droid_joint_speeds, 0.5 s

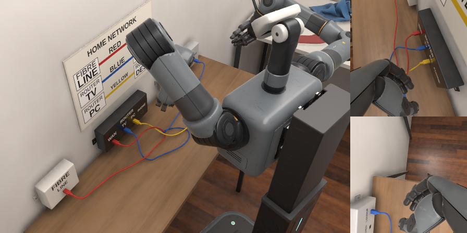R joints -12 83 18 96 -75 80 -75, 489 -384 171, 35 82 -46, 0 -49 -87, 25, tips 17 26 123, 25 68 125, 6 67 124, -13 40 67. L joints 150 53 -140 126 -59 50 10, 424 86 163, 50 -37 -78, 35 -73 58, 26, tips 17 -25 124, 25 -67 124, 6 -68 124, -13 -40 67. Torso joints 676. Base. Camera -342 749 1077, 51 -48 -71, -68 -73 0

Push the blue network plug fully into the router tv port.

[0.00, 0.00, 0.00, 0.00, 0.00, 0.00, 0.00, 0.73, 0.000, 0.000, 0.000, 0.000, 0.000, 0.000, 0.000, 0.000, 0.000, 0.000, 0.000, 0.000, -0.34, 0.06, 0.17, -0.10, -0.46, 0.70, 0.04, 0.73, 0.000, 0.000, 0.000, 0.000, 0.000, 0.000, 0.000, 0.000, 0.000, 0.000, 0.000, 0.000, -0.001, 0.000, 0.000, 0.000]
